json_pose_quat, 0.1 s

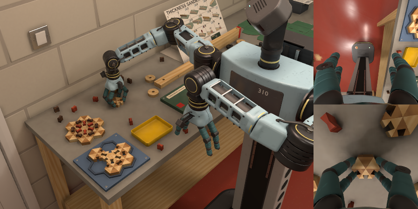R 219 -643 19, 1 0 -100, -100 -3 -1, 43, tips 19 -29 131, 19 29 131, -19 29 131, -19 -29 131. L 345 -51 245, 0 0 -100, 0 -100 0, 112, tips 19 66 131, 19 -66 131, -19 -66 131, -19 66 131. Base. Camera 974 441 1001, -54 -58 -61, -71 70 -3
{"right": {"position": [0.219, -0.643, 0.019], "rotation": [0.003, -0.717, 0.697, -0.002], "gripper": 0.043, "thumb": [0.019, -0.029, 0.131], "index": [0.019, 0.029, 0.131], "middle": [-0.019, 0.029, 0.131], "ring": [-0.019, -0.029, 0.131]}, "left": {"position": [0.345, -0.051, 0.245], "rotation": [0.001, -1.000, 0.000, 0.001], "gripper": 0.112, "thumb": [0.019, 0.066, 0.131], "index": [0.019, -0.066, 0.131], "middle": [-0.019, -0.066, 0.131], "ring": [-0.019, 0.066, 0.131]}, "base": [0.000, 0.000, 0.000]}

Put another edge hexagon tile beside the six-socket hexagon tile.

{"right": {"position": [0.219, -0.643, 0.033], "rotation": [0.003, -0.718, 0.696, -0.001], "gripper": 0.027, "thumb": [0.019, -0.024, 0.130], "index": [0.019, 0.021, 0.129], "middle": [-0.019, 0.021, 0.129], "ring": [-0.019, -0.020, 0.129]}, "left": {"rotation": [0.001, -1.000, 0.000, 0.000]}}
